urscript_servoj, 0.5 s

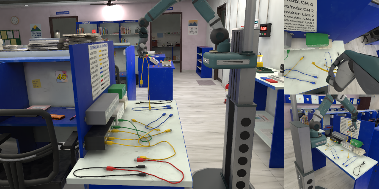R joints 10 27 100 52 37, 543 -49 402, -39 44 -81, 56 -59 -58, 0, tips 17 39 107, 19 51 108, 7 45 63. Torso joints 851. Base. Camera 421 1571 546, 9 -97 -24, -100 -8 -3
servoj([0.1683, 0.4742, 1.7371, 0.9016, 0.6505])
rq_move(255)
set_thumb([0.017, 0.039, 0.107])
set_index([0.019, 0.051, 0.108])
set_middle([0.007, 0.045, 0.063])
set_torso([0.851])
set_base([0.000, 0.000, 0.0000])

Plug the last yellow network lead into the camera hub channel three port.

servoj([0.1395, 0.4843, 1.6352, 1.1011, 1.3231])
set_thumb([0.019, 0.045, 0.103])
set_index([0.020, 0.046, 0.105])
set_base([0.000, 0.000, 0.0005])
